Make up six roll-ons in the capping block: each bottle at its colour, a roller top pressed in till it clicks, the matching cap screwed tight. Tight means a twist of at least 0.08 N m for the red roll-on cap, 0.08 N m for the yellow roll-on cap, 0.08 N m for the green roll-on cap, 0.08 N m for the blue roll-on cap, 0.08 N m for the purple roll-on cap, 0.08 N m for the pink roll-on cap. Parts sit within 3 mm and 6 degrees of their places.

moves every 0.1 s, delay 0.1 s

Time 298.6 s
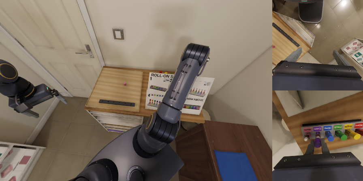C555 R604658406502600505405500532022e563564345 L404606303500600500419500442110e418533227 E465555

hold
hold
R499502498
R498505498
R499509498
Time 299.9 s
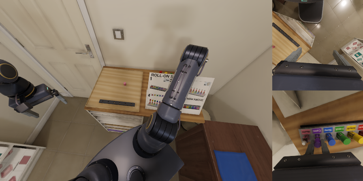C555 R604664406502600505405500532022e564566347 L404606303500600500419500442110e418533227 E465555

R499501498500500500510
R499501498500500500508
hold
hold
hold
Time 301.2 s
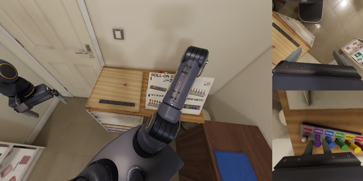C555 R604663406500600500400500505030e566569347 L404606303500600500419500442110e418533227 E465555

R500499499500446500500
R500499498500445500500
R499499499500446500500
R499499499501446500500
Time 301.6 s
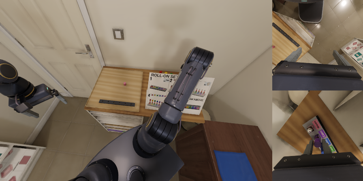C555 R604663405500600499436499423030e570569345 L404606303500600500419500442110e418533227 E465555

R500499499501444500500
R500499499500446500500
R500499499500445500500
R500499498500444500500
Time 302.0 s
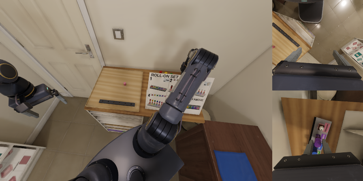C555 R604663406500600499513499401030e573569343 L404606303500600500419500442110e418533227 E465555

R499498498500445500500
R499499499501448500500
R500499499501459500500
R500499499500475500470e508504496
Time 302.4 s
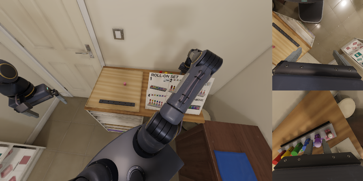C555 R604663406500600500576500435030e577570340 L404606303500600500419500442110e418533227 E465555

R500499499500488500500
hold
R500499498500500500500
hold
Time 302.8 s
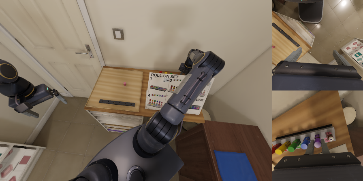C555 R604663406500600500589500454023e579571339 L403606303500600500419500442110e418533227 E465555

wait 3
R499499498500517500500
R499500498500536500500
R499500498500546500500
R499500499500550500500
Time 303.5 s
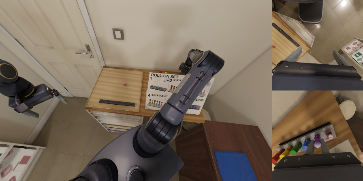C555 R604664406500600500574500432022e578570340 L403606303500600500419500442110e418533227 E465555

R499500499500553501500
R499500499500552501500
R499500499500552500500
R499500499500552500500
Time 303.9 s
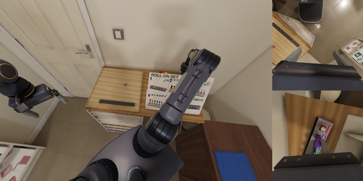C555 R604664406500600500505500400022e574569342 L403606303500600500419500442110e418533227 E465555

R499500499500552501500
R499500499500552501500
R499500499500552500500
R499500499500552500500
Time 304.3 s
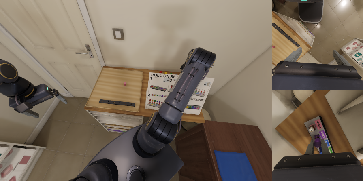C555 R604664406500600500432500427022e571569344 L404606303500600500419500442110e418533227 E465555

R499500499500552500500
R499500499500552500500
R499500499501552500500
R500500499501552500500
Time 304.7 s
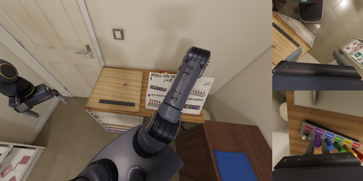C555 R604664406500600499401500487022e567569347 L404606303500600500419500442110e418533227 E465555

R500500499501552500500
R500500499500553500500
R500500499500552500500
R500500499501552500500
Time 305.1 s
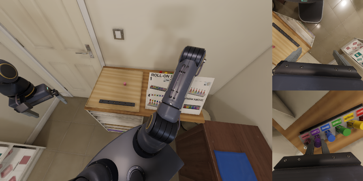C555 R604664406500600500428500569022e563569349 L404606303500600500419500442110e418533227 E465555

R500500499501552500500
R500500499500553500500
R500500499500552500500
R500500499500553500500
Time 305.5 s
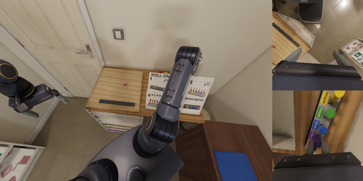C555 R604664406500600500498500600022e560570351 L404606303500600500419500442110e418533227 E465555

R500500499500553500500
R500500498500553500500
R500500498500553499500
R500500498500552499500
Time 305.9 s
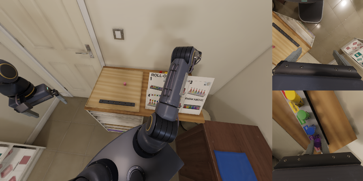C555 R604664406500600500571500571022e556572354 L404606303500600500419500442110e418533227 E465555

R500500498500552500500
R500500498500553500500
R500500498500553500500
R499500498500550500500
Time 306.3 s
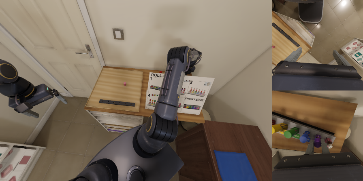C555 R604664406500600500600500500022e552573356 L404606303500600500419500442110e418533227 E465555

R499500498499537500500
R499500498499525500510
R499500498500512500508
hold
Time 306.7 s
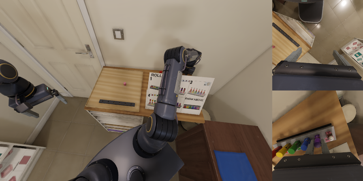C555 R604664406500600500583500445022e549575357 L404606303500600500419500442110e418533227 E465555

hold
hold
hold
hold
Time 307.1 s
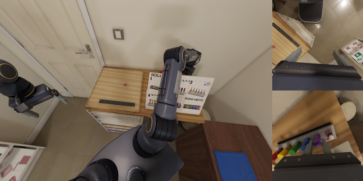C555 R604665405500600500582500442030e549575358 L404606303500600500419500442110e418533227 E465555

R500499499500500500500
hold
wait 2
R500498499500483500500
R500497499500464500500
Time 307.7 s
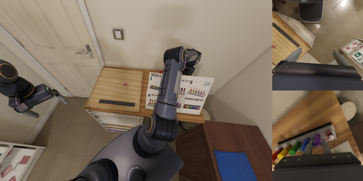C555 R604665405500600500584500445030e549575358 L404606303500600500419500442110e418533227 E465555

R500497498500454500500
R500498498500449500500
R500499499500449500500
R500499499500448500500
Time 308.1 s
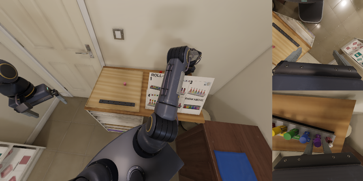C555 R604664405500600500600500503030e552573356 L404606303500600500419500442110e418533227 E465555

R500499499500447500500
R500498498500448500500
R500499498500448500500
R499499499500448501500
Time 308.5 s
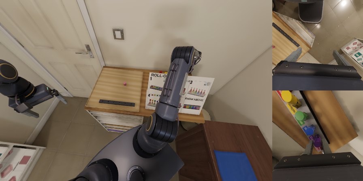C555 R604664405501600500561500580030e556571353 L404606303500600500419500442110e418533227 E465555

R499499499500448501500
R500498499500448500500
R500499498500448500500
R500499499501448500500
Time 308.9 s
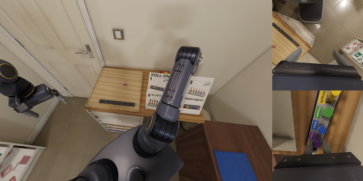C555 R604664406500600500486500599030e560570351 L404606303500600500419500442110e418533227 E465555

R500499498501448500500
R499498498500448500500
R499499499500447500500
R500499499500448500500
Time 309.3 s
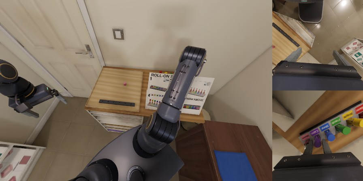C555 R603664406500600500419500559030e564569348 L404606303500600500419500442110e418533227 E465555

R500499499500447500500
R500498499500448500500
R500499499500448500500
R500499498500448500500
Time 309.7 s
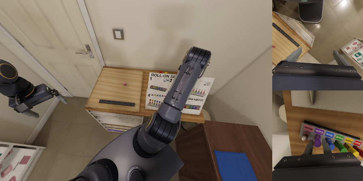C555 R604664406500600500401500484030e568569346 L404606303500600500419500442110e418533227 E465555

R500499498500447500500
R499498499500447500500
R499499499500447500500
R500499499501447500500
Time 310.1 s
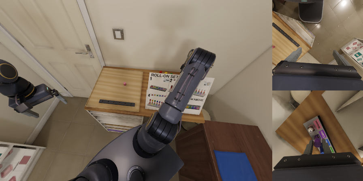C555 R604664406500600499434499425030e571569344 L404606303500600500419500442110e418533227 E465555

R500499498501448500500
R500498498500448500500
R499499499500447500500
R500499499500447500500
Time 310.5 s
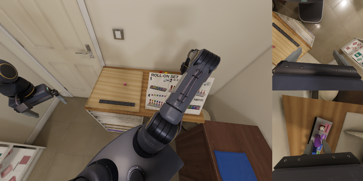C555 R604664406500600500517500402030e575570342 L404606303500600500419500442110e418533227 E465555

R500499499500447500500
R500499499500450500500
R500499498500461500500
R500499498500476500485
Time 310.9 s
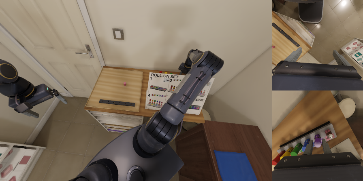C555 R604664406500600500576499435030e578571340 L403606303500600500419500442110e418533227 E465555

R499499499500489500500
hold
hold
hold
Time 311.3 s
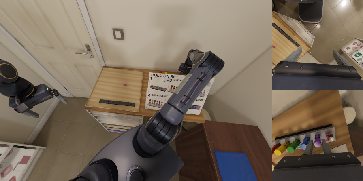C555 R604664406501600499589499454024e579571339 L403606303500600500419500442110e418533227 E465555

hold
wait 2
R500499498501517500500
R500499498501536500500
R500499499500547500500
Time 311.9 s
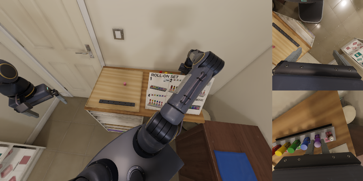C555 R604664406501600500587499451022e579571339 L403606303500600500419500442110e418533227 E465555

R500499499500550500500
R500499499500551500500
R499499498500552500500
R499499498500552500500
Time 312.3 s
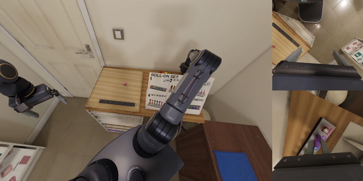C555 R604664406500600500525500403022e575570341 L403606303500600500419500442110e418533227 E465555

R499499498500552500500
R499499498500552501500
R500499498499553501500
R499500499499552500500
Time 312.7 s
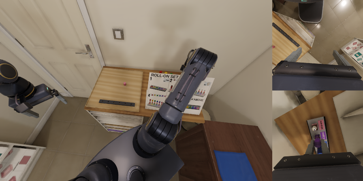C555 R604664406500600501448501415022e572569343 L403606303500600500419500442110e418533227 E465555

R499499498499552500500
R499499498500552500500
R499499498500553501500
R499499498500552501500
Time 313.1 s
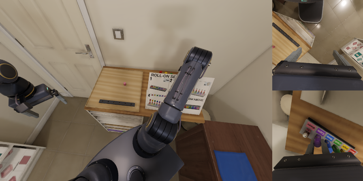C555 R604664406500600500403500477022e568569346 L403606303500600500419500442110e418533227 E465555

R499499499500552500500
R499499499500553500500
R499499499500553501500
R500499499500553501500
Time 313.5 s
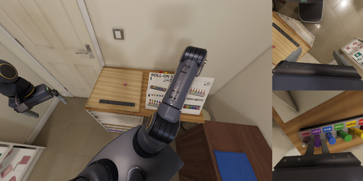C555 R604665406501600500415500553022e564569348 L403606303500600500419500442110e418533227 E465555

R499499499500552501500
R499499499500553500500
R499499498500552500500
R499499498501552500500
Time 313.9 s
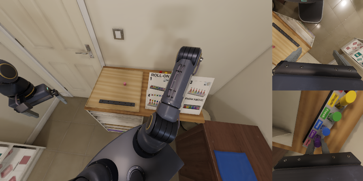C555 R604665406500600500470500595022e560570351 L403606303500600500419500442110e418533227 E465555

R499499499501553500500
R500500499500553500500
R500500499500552501500
R500499499501552500500
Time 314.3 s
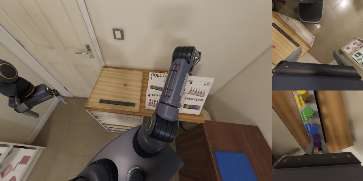C555 R604665406501600500547500588022e556571353 L404606303500600500419500442110e418533227 E465555

R499499499500551500500
R499499499500553500500
R500499499500553500500
R500499498500552500500
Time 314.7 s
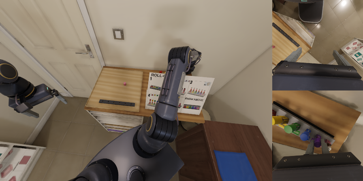C555 R604665406500600500596500529022e553573356 L404606303500600500419500442110e418533227 E465555

R499499499500550500500
R499499499500538500500
R499499498500524500500
R499499498500513500500
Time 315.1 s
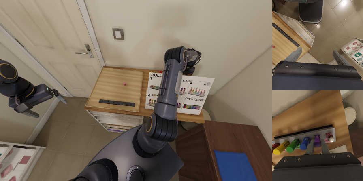C555 R604665406500600500588500452023e550575357 L404606303500600500419500442110e418533227 E465555

R499499498500505500500
hold
hold
R499499498500501500510
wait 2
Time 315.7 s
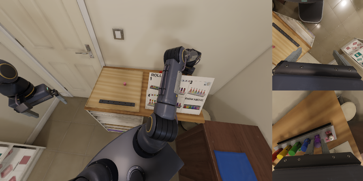C555 R604665406500600500582499443023e549576358 L403606303500600500419500442110e418533227 E465555

hold
hold
hold
R501493499500496500500
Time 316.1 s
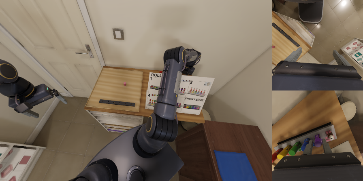C555 R603665406500600500582500442033e549575358 L404606303500600500419500442110e418533227 E465555

R500482499500489500500
R491475500500479500509
R475474502500470500500
R459479504500465500500
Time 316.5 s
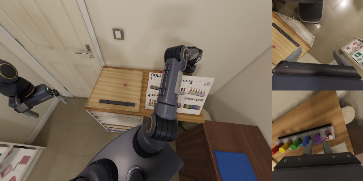C555 R602659406500600500590500457033e549572356 L404606303500600500419500442110e418533227 E465555

R448490504500465500500
R441497503500464500500
R441499501500464500500
R440499499500463501500
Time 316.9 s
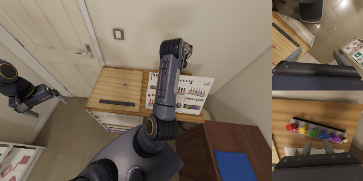C555 R581654408501600500600499509042e539561351 L404606303500600500419500442110e418533227 E465555

R442499497500464500500
R440499496500464500500
R440499495500464500500
R441499494500465500500
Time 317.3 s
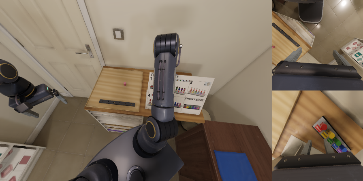C555 R555654407501600500580499560042e530554345 L404606303500600500419500442110e418533227 E465555

R441499493499464500500
R441499492499464500500
R442499492500465501500
R443499491500465501500
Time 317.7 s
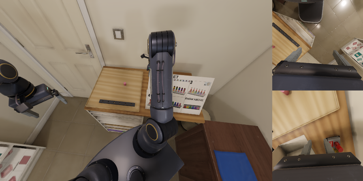C555 R529654405501600500536500593042e523550341 L404606303500600500419500442110e418533227 E465555

R441499491500463500500
R440499492500463500500
R442499493500465500500
R442503493500464500500
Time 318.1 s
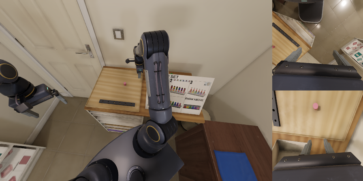C555 R504654402500600500482500598042e517549339 L404606303500600500419500442110e418533227 E465555

R443510493500464501500
R453519495500466501500
R466529497500468500500
R482531498500475500500
